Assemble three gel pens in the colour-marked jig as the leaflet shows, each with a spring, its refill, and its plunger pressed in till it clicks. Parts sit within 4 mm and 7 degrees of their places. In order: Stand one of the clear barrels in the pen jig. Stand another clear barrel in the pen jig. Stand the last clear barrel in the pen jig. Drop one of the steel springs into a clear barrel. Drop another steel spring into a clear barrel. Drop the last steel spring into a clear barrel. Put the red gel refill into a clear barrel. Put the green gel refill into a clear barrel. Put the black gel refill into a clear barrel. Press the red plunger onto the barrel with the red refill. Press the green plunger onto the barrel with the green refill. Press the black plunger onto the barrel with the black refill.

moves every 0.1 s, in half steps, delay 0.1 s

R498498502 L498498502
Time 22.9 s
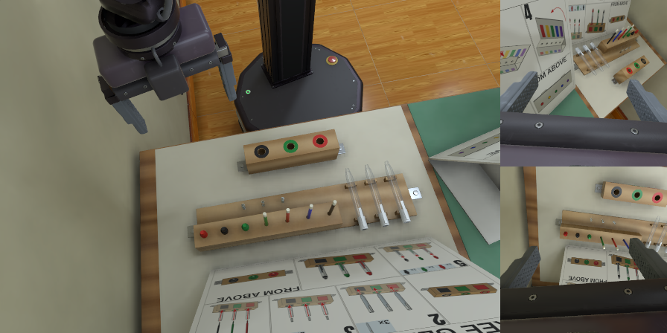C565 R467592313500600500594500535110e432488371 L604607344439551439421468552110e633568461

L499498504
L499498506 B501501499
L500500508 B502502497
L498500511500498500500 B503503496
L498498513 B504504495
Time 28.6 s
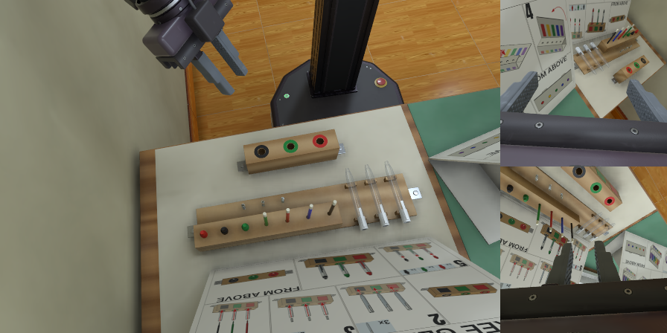C565 R483603330544587478548498588026e424510408 L604607345439551439421467551110e670558458

R521530512481470506500
R520530510483472506500
R522532510483472508500
R522530508482470510500
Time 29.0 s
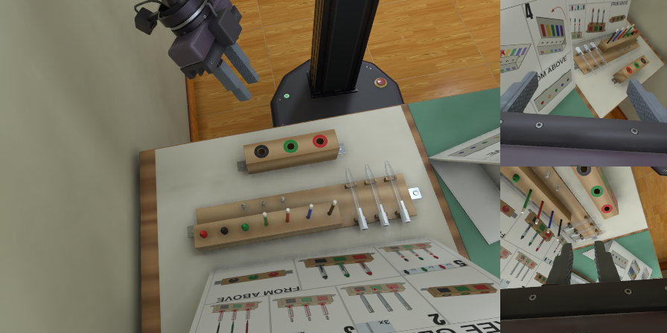C565 R487610332546586476526513596026e423516407 L604607345439551439421467552110e670558457

R522528508482470510500
R522526508484470509500
R522526508484470511500
R522526506484472511500
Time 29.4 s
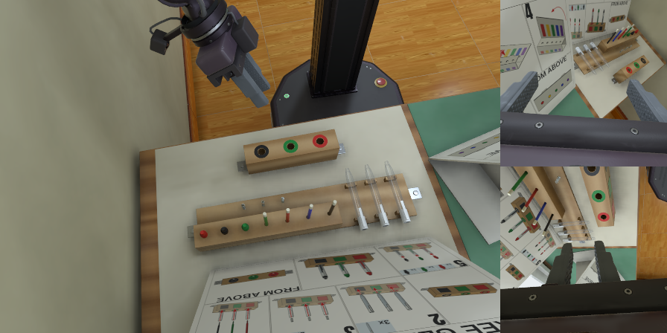C565 R492617334545586476502526596026e423527407 L604607345439551439421467552110e670558457

R523526503484472513500
R525524501484470513500
R525522501486470513500
R525522501487470515500
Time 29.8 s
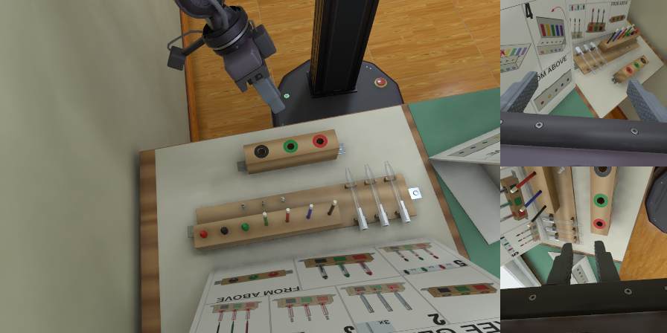C565 R498623334543587475477537590026e425539407 L604607345439551439421467551110e670558457

R525522501487470515500
R524520499489470515500
R526518497489470515500
R527518494489470515500
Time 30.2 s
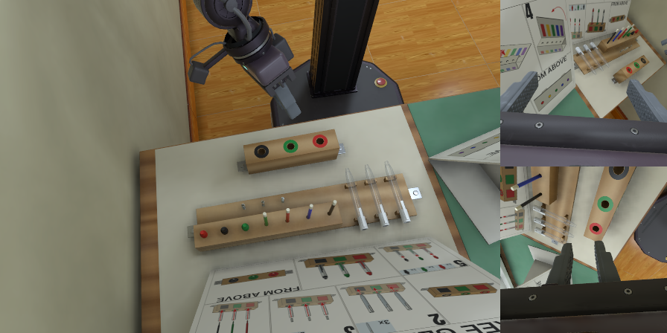C565 R503628333538589477452541578026e429550403 L604607345439551439421467551110e670558457

R527520492491472516500
R527518490491470516500
R529516490491470516500
R528518488493470516500
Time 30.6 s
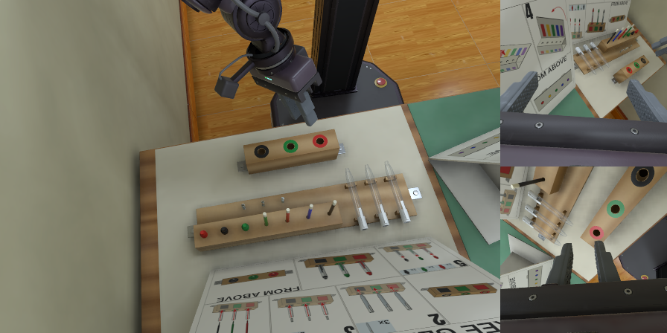C565 R509632331533592478431539561026e435559397 L604607345439551439421467551110e670558458

R527518484493470516500
R529518482493470516500
R531518479495470517500
R532518475495468517500
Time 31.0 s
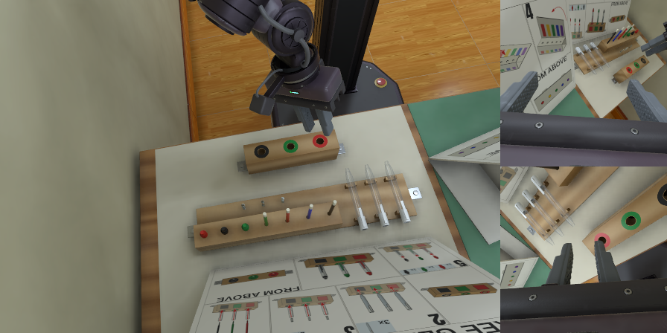C565 R516637327526595481414532541026e444566389 L604607345439551439421467551110e670558458

R531520471495468517500
R530522469497470517500
R530524467499470516500
R531526461499470516500
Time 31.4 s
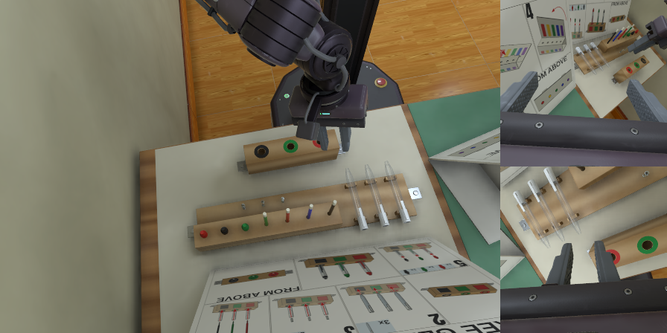C565 R523642320518597484404520518026e455570378 L604607345439551439421467551110e670558458

R530530457499470516500
R528534456497470517500
R524534458497474517500
R516528468499480515500
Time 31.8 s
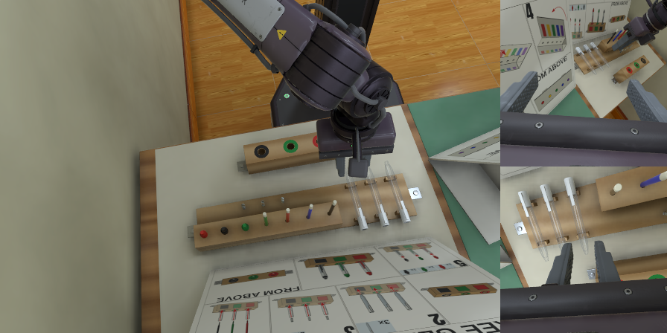C565 R530650310508599487400507494026e470570367 L605607345439551439421467551110e670558458

R508522480498486511500
R502512491497494507500
R498502500498498502500
hold
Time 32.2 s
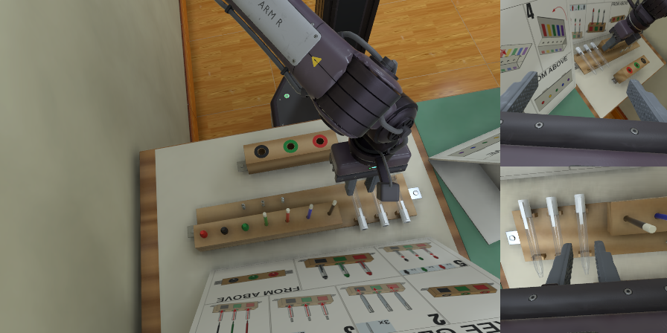C565 R532654306502599486401500485026e475569364 L605607345439551439421467552110e670558458

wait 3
R498498502
hold
hold
R498516500
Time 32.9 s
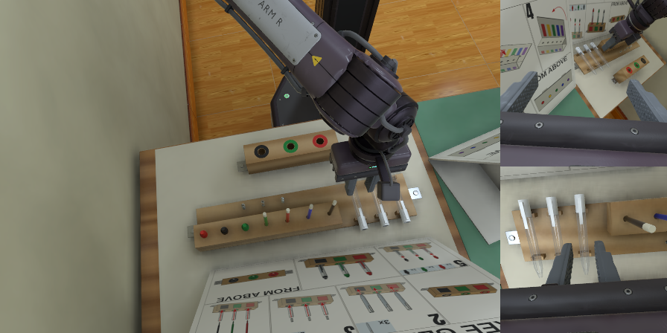C565 R532654306502599486401500485026e475570364 L605607345439551439421467552110e670558458

R500534498
R501542496
R501542494
R502536498
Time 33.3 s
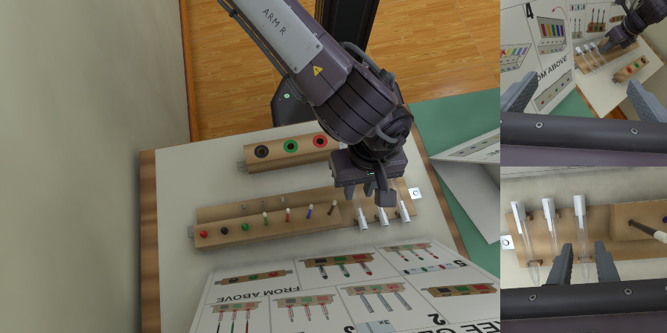C565 R532661305502599486401500485026e478571364 L605607345439551439421467551110e670558458

R500528498500500500474
R498514500
R498504502
hold
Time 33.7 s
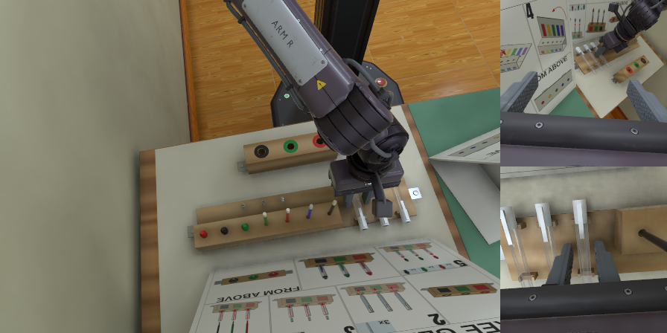C565 R532667305502599487401500485026e480572365 L605607345439551439421467552110e670558458

hold
hold
R498500500
hold
hold
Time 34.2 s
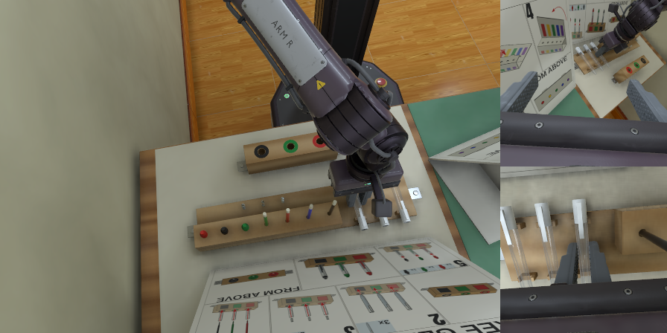C565 R532667305502599487401500485013e480572364 L605607345439551439421467552110e670558458

R495476503498500498500
R491456504494500499500
R485452505483500497500
R479458508473500495500
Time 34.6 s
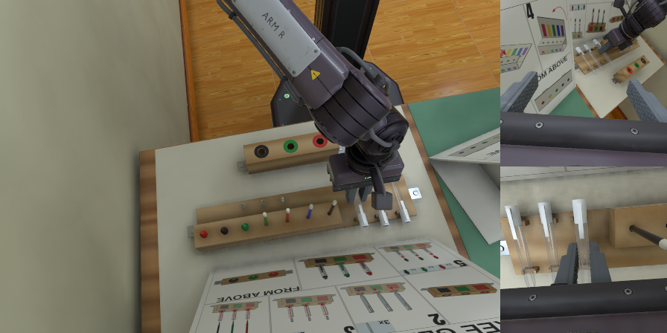C565 R531660305503598480401500485013e472571367 L605607344439551439421467552110e670558458

R472462512466500495500
R468462515464500493500
R466464515464500493500
R465464517464500495500
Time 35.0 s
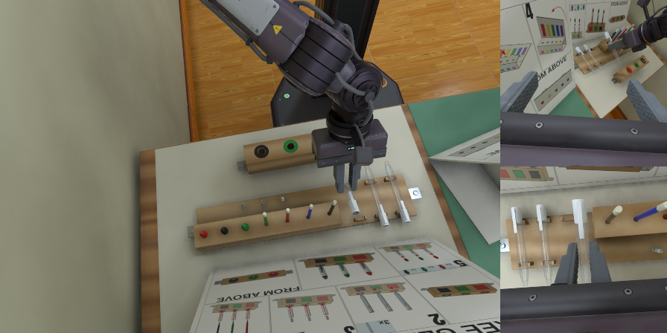C565 R524651307507589455401500486013e453567377 L604607345439551439421467552110e670558458

R461464520464500495500
R457464521464500495500
R454466524464500495500
R454466526462500493500
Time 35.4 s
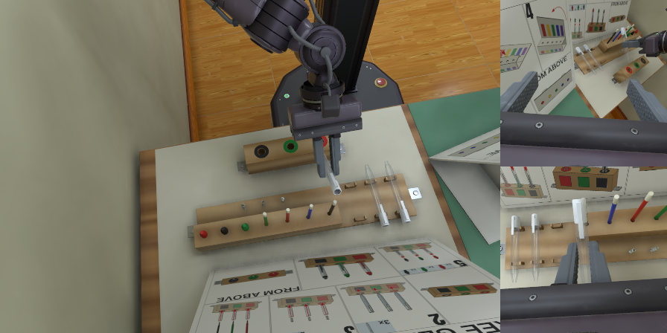C565 R515643312510574433401500486013e440558386 L604607345439551439421467552110e670558458

R452466524462500493500
R450468525462500495500
R450474525462500495500
R452476524462502495500
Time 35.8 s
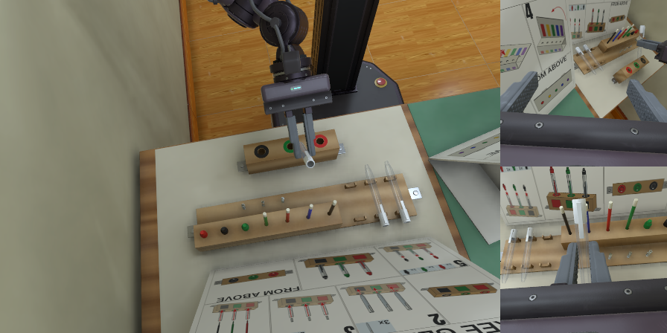C565 R504637318513553416401501485013e435556393 L604607345439551439421467552110e670558458

R454478524463502497500
R458482525461500498500
R460486523460500496500
R464490522462500495500
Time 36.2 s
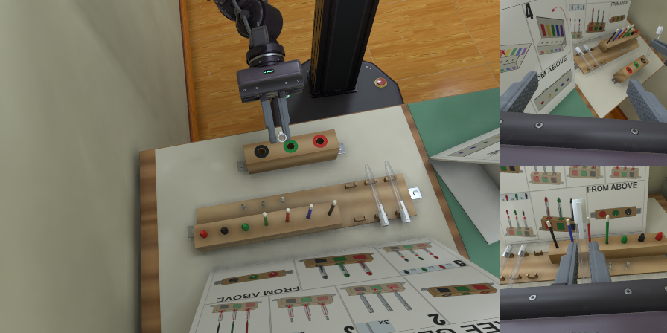C565 R495632323514527405401501486013e436560397 L604607345439551439421467552110e670558457

R469496521462500495500e524548528
R473502518462500495500e530558535
R479506517464500495500e537562541
R486510513469500496500e544564554
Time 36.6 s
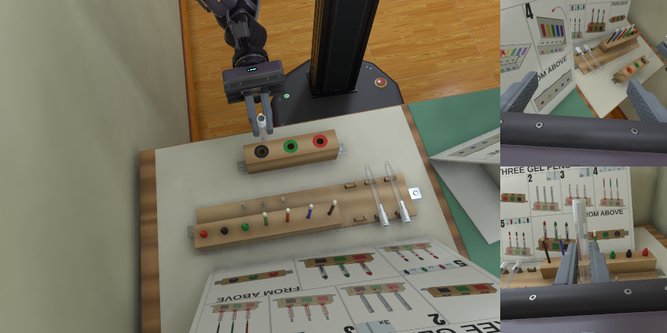C565 R489632327515499401401501485013e442572405 L604607345439551439421467551110e670558457

R488520511477502497500e547556552
R489524508485502497500e542544536
R497514505492500500500e524524518
R500504502498500500500
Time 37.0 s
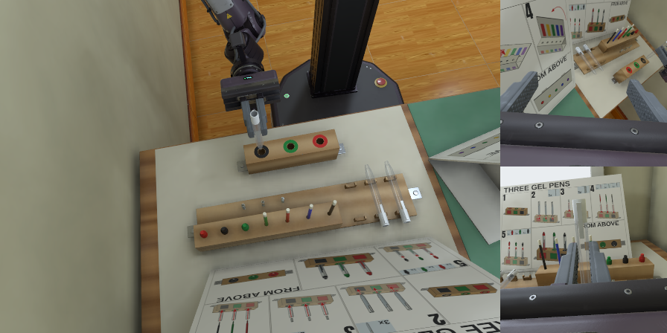C565 R487637328514486402401500486013e450581413 L604607345439551439421467551110e670558457

hold
hold
R500510502
R502522502502500502500
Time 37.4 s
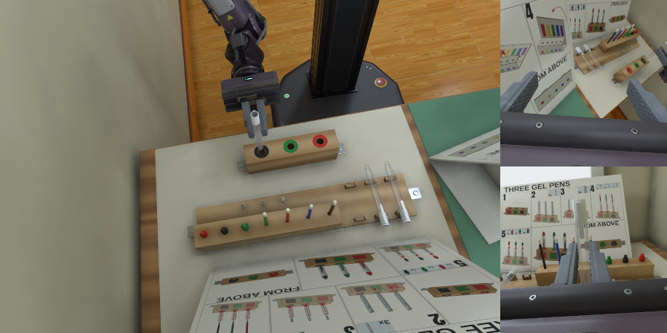C565 R487638328514486402401500486013e451582413 L604607345439551439421467552110e670558457

R504526501e521516512
R502526502e528520517
R498534502e536524515
R498540500e544530514
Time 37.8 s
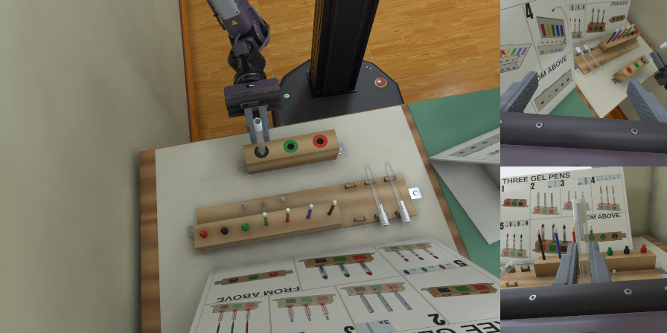C565 R487644328514487402401500486013e457586416 L604607345439551439421467552110e670558457

R500538502e546528513
R500532502500500500513e541522512
R500520502
hold
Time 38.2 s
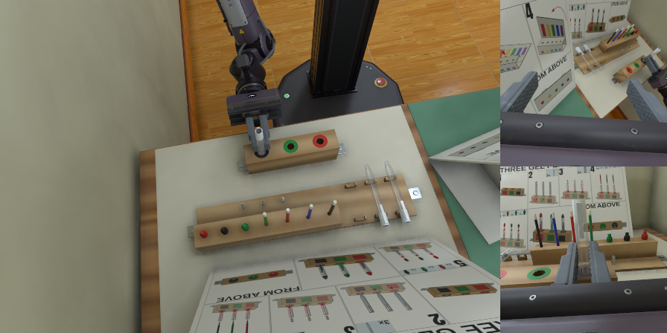C565 R487651328514487402401500486013e466591418 L604607345439551439421467551110e670558457

hold
hold
hold
hold
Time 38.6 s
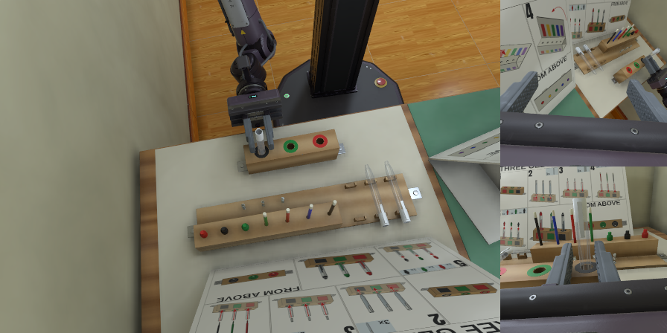C565 R487651328514487402401500486026e466591418 L604607345439551439421467552110e670558457

hold
R496496521504500499500
R496492540510500500500e454474536
R502492538520498500500e433458540
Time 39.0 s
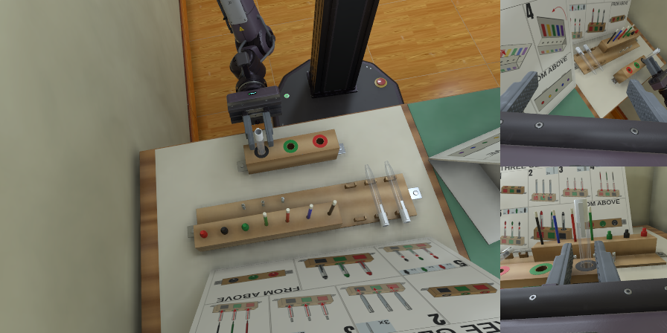C565 R487651332514491401401500486026e461589422 L605607344439551439421467552110e670558457

R512490528529496500500e424448526
R522490516533496501500
R530494506535496501500
R536496497535496501500
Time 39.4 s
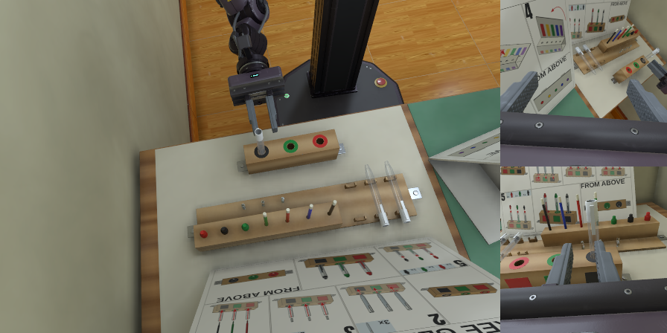C565 R491649336516515403401504484026e445577424 L604607345439551439421467552110e670558457

R543496489533496501500
R547496482533496501500
R551498477535496499500
R553500471535496499500
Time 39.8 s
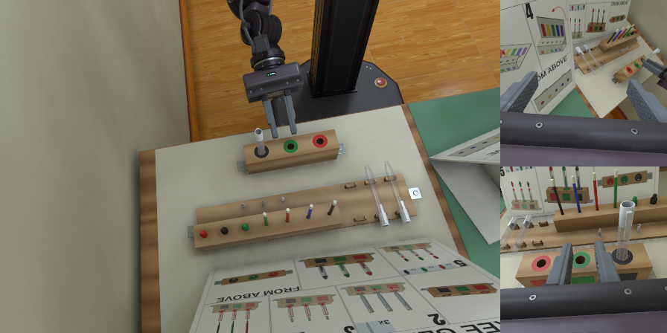C565 R502649332519540410402507483026e439571420 L604607345439551439421467552110e670558457

R556502466535494501500
R560504463535494501500
R559504461535496501500
R559506461535496501500
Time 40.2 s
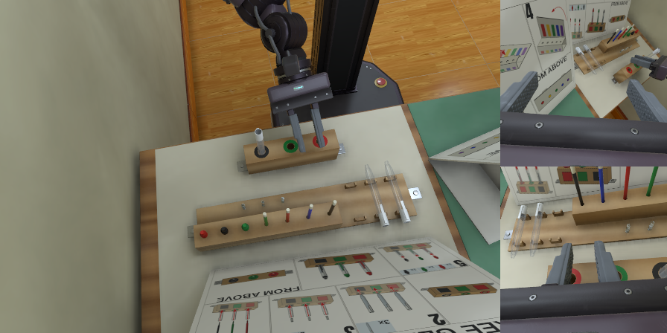C565 R515650324521562425402511482026e441572411 L604607345439551439421467551110e670558457

R557506460535496501500
R555508460537496501500
R554510463537496501500
R550512465535496501500
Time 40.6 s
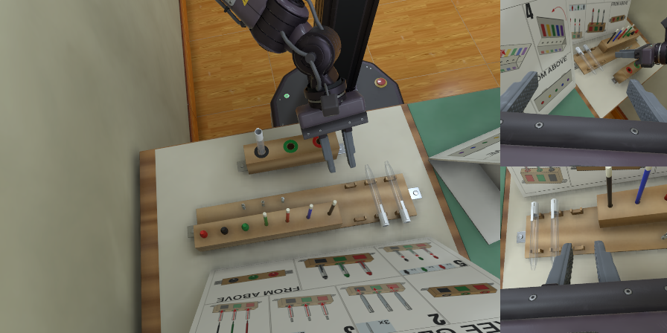C565 R528652314522580445403515483026e451579400 L604607345439551439421467551110e670558457

R547514468535494501500
R540514476537494501500
R535516483537496501500
R528516488535496501500
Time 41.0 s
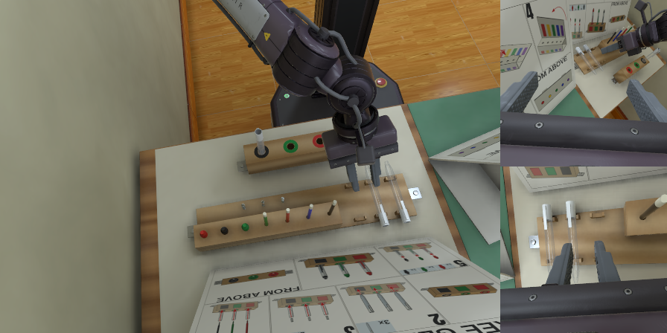C565 R537656307523592469403519485026e469585387 L605607345439551439421467551110e670558458

R521516494533496501500
R512512500525496501500
R505508503516496501500
R501504504510498500500
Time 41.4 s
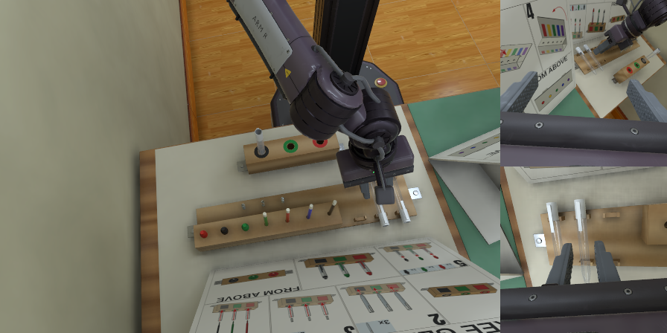C565 R541659306522597488403521486026e481583377 L605607345439551439421467551110e670558458

hold
hold
hold
hold
R500514500498500500500
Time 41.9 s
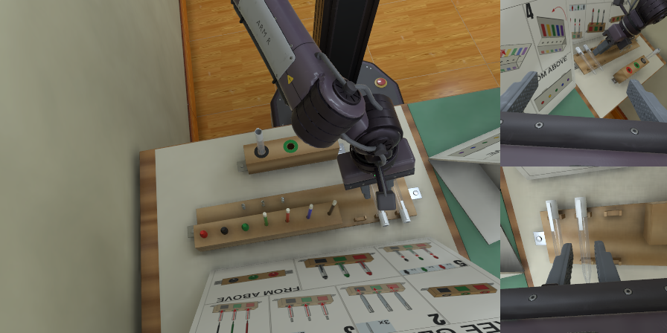C565 R541659307522597490403521486026e482583376 L605607345439551439421467552110e670558458

R504530499
R506532501
R504526499498500498474
R502516500
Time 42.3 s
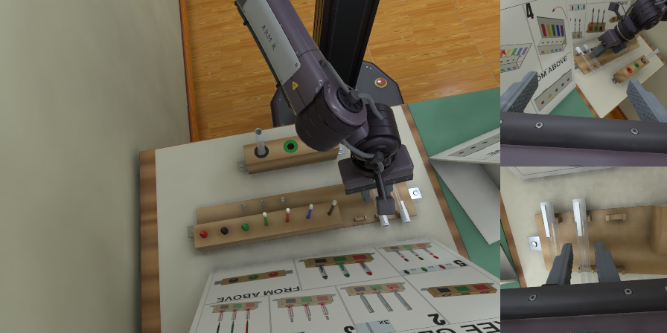C565 R542666306522597489403521486026e483583376 L605607345439551439421467551110e670558458

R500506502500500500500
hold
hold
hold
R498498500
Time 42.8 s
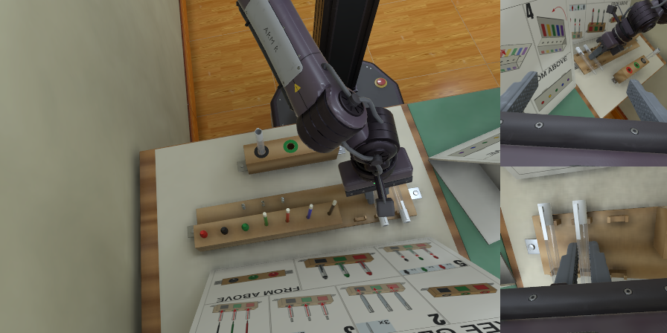C565 R542667306522597489403521486013e484583376 L605607345439551439421467552110e670558458

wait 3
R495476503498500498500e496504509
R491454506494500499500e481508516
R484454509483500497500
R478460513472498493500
